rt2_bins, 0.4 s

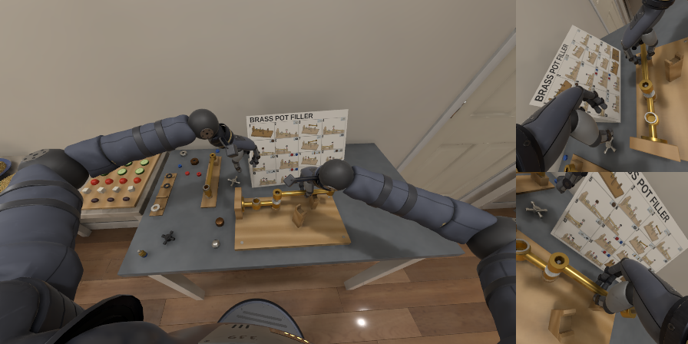R 513 -95 115, -1 -7 -100, 97 24 -3, 12, tips 15 33 124, 23 60 125, 6 60 125, -10 43 56, -22 41 51. L 540 120 181, 0 0 -100, -71 71 0, 39, tips 15 -20 124, 24 -74 126, 7 -74 125, -10 -40 66, -21 -39 59. Base. Camera 129 13 609, 67 11 -74, 16 -99 0

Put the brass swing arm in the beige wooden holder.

0 128 129 126 128 128 128 255 128 128 128 128 128 128 128 128 128 128 128 128 128 128 128 128 128 128 128 128 128 153 128 128 128 128 128 128 128 128 128 128 128 128 128 128 128 128 128 128
